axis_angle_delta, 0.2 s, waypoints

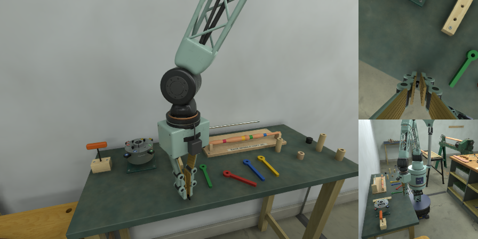R 610 -314 899, 0 0 -100, -94 -35 0, 9. Base. Camera 699 93 1325, -17 -90 -40, -98 21 -4

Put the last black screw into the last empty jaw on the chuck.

position: 0.2 -0.5 4.3; rotation: -0.16 -0.30 0.94 7.4; gripper: 0.8
base: 0.0 0.0 0.0
